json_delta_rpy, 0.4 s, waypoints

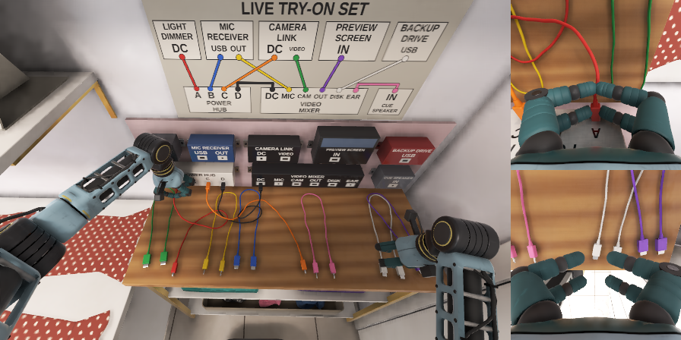R 340 -367 82, 18 0 -98, -1 -100 0, 24, tips 19 -20 109, 19 20 109, -19 20 109, -19 -20 109. L 555 259 69, 8 0 -100, 2 100 0, 0, tips 19 6 108, 19 -6 108, -19 -12 108, -19 11 108. Base. Head 0 49. Camera 132 1 671, 66 0 -75, 0 -100 0

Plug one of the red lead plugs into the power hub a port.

{"right": {"position": {"x": -0.3, "y": -0.2, "z": 0.0}, "rotation": {"roll": 0.1, "pitch": 0.0, "yaw": 0.0}, "thumb": {"thumb_x": 0.0, "thumb_y": -0.7, "thumb_z": 0.2}, "index": {"index_x": 0.0, "index_y": -0.2, "index_z": -0.1}, "middle": {"middle_x": 0.0, "middle_y": 0.1, "middle_z": 0.6}, "ring": {"ring_x": 0.0, "ring_y": 0.2, "ring_z": -0.1}}, "left": {"position": {"x": -2.9, "y": -0.4, "z": 14.1}, "rotation": {"roll": 0.0, "pitch": 0.1, "yaw": -0.5}, "grip": 0.24, "thumb": {"thumb_x": 0.0, "thumb_y": 14.2, "thumb_z": 1.2}, "index": {"index_x": 0.0, "index_y": -15.5, "index_z": 0.4}, "middle": {"middle_x": 0.0, "middle_y": -9.8, "middle_z": 1.0}, "ring": {"ring_x": 0.0, "ring_y": 10.3, "ring_z": 1.0}}, "base": {"forward": -0.2, "left": -0.1, "turn_left": 0.0}}
